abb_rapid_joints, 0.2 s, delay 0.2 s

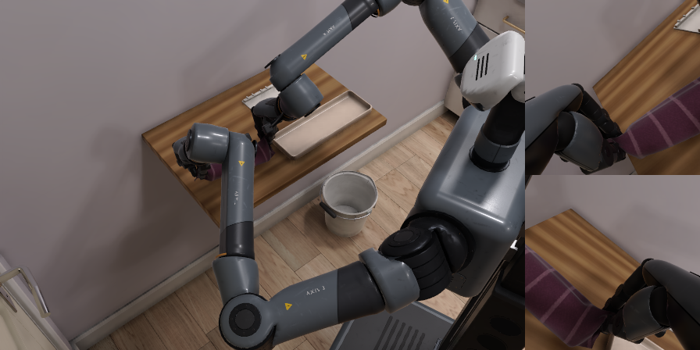R joints 121 48 -110 104 -96 68 -78, 530 -34 935, -1 1 -100, 93 -37 -2, 0, tips 17 38 125, 24 52 125, 6 47 125, -14 43 56. L joints 52 60 -43 114 61 -72 33, 609 137 937, -1 2 -100, -90 44 2, 0, tips 17 -35 124, 24 -52 125, 6 -48 124, -14 -43 57. Torso joints 557. Base. Camera 61 722 1887, 34 -53 -78, -85 -52 -1
T_ROB_R: MoveAbsJ [121.4,48.1,-109.9,103.7,-96.3,68.3,-78.5], vmax, fine, tool0;
T_ROB_R: g_MoveTo 0.0;
T_ROB_R: Set_thumb [16.7,37.7,124.7];
T_ROB_R: Set_index [23.9,52.0,125.4];
T_ROB_R: Set_middle [5.6,46.9,124.9];
T_ROB_R: Set_ring [-13.5,42.6,56.1];
T_ROB_L: MoveAbsJ [51.9,60.0,-42.9,113.9,60.9,-71.8,32.8], vmax, fine, tool0;
T_ROB_L: g_MoveTo 0.0;
T_ROB_L: Set_thumb [16.6,-35.0,123.9];
T_ROB_L: Set_index [23.9,-52.2,125.5];
T_ROB_L: Set_middle [5.6,-47.9,123.6];
T_ROB_L: Set_ring [-13.6,-43.0,56.5];
Set_torso [557.0];
Set_base [0.0,0.0,0.0];

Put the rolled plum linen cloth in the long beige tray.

T_ROB_R: MoveAbsJ [121.5,48.3,-109.8,103.9,-96.3,68.4,-78.4], vmax, fine, tool0;
T_ROB_R: Set_thumb [19.5,61.9,115.6];
T_ROB_R: Set_index [22.9,38.6,120.5];
T_ROB_R: Set_middle [5.6,37.4,119.3];
T_ROB_R: Set_ring [-13.4,42.6,56.0];
T_ROB_L: MoveAbsJ [51.9,60.1,-42.8,114.1,60.9,-71.9,32.9], vmax, fine, tool0;
T_ROB_L: Set_thumb [19.2,-57.1,115.5];
T_ROB_L: Set_index [22.9,-39.2,120.4];
T_ROB_L: Set_middle [5.6,-41.0,119.6];
T_ROB_L: Set_ring [-13.5,-42.7,56.5];
Set_base [-3.2,0.0,-0.4];
